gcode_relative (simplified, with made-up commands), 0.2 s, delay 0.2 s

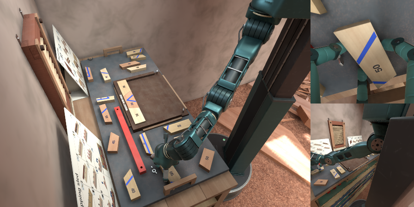R 440 441 45, 0 0 -100, -89 46 0, 60, tips 0 -36 152, 38 22 153, -31 18 151. Base. Camera 459 846 872, 4 -69 -72, -100 -7 1

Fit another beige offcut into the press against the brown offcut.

G91 G1 X3.3 Y-6.4 Z1.1 A0.0 B0.0 C0.0 S45.0
